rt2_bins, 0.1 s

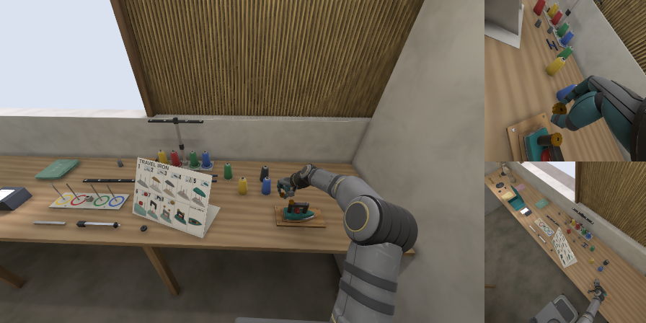R 609 6 968, 1 0 -100, 85 53 1, 11, tips 13 22 104, 13 54 105, 6 37 53. Base. Camera 27 162 1575, 80 3 -59, 4 -100 0

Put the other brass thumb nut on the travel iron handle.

0 131 107 126 128 128 117 255 128 128 128 128 128 128 128 128 128 128 128 128
